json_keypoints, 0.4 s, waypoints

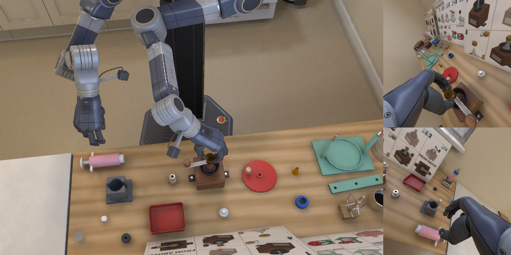R 478 -188 1000, 0 0 -100, 100 6 0, 32, tips 15 23 124, 23 70 125, 6 70 125, -10 40 66, -21 39 60. L 503 138 947, 1 0 -100, -6 -100 0, 20, tips 16 -30 124, 24 -66 125, 6 -65 124, -11 -43 56, -22 -42 51. Base. Camera 995 148 1929, -51 -6 -85, -9 100 -2
{"right": {"points": [477.6, -187.9, 1120.5, 452.0, -189.7, 1000.4, 503.8, -186.5, 1000.5], "thumb": [14.9, 23.2, 124.3], "index": [23.4, 69.9, 125.0], "middle": [6.4, 70.3, 125.3], "ring": [-9.8, 40.5, 66.3], "little": [-20.7, 39.0, 59.6]}, "left": {"points": [502.0, 138.3, 1066.8, 501.6, 118.3, 946.8, 503.8, 158.5, 946.8], "thumb": [16.1, -30.1, 123.9], "index": [23.9, -65.6, 125.1], "middle": [6.2, -65.1, 124.5], "ring": [-10.5, -42.8, 55.6], "little": [-22.0, -41.7, 50.5]}, "base": [0.0, 0.0, 0.000]}

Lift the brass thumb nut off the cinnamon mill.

{"right": {"points": [478.0, -187.0, 1120.6, 452.2, -189.0, 1000.6, 504.3, -185.7, 1000.7], "thumb": [15.1, 22.9, 124.5], "index": [23.4, 70.0, 124.9], "middle": [6.4, 70.5, 125.4], "ring": [-9.9, 40.6, 65.9], "little": [-21.1, 38.9, 59.8]}, "left": {"points": [503.1, 139.8, 1068.2, 510.7, 129.9, 948.2, 495.2, 149.8, 948.2], "thumb": [15.9, -45.6, 119.6], "index": [22.7, -57.5, 123.1], "middle": [6.1, -57.5, 122.6], "ring": [-10.7, -43.1, 55.2], "little": [-21.3, -40.8, 51.3]}, "base": [0.0, -0.1, 0.000]}
